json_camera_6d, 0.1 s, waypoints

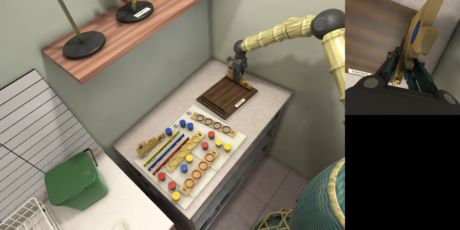R 444 -260 1466, 16 61 77, 75 -58 31, 20. Base. Camera 1123, -16 -61 -77
{"arm": {"position": [0.444, -0.260, 1.466], "rotation": [-0.642, -0.531, 0.553, 0.750, -0.584, 0.309], "gripper": 0.020}, "base": [0.000, 0.000, 0.000]}

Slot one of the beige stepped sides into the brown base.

{"arm": {"position": [0.444, -0.259, 1.466], "rotation": [-0.640, -0.525, 0.561, 0.751, -0.581, 0.313], "gripper": 0.025}, "base": [0.000, 0.000, 0.000]}
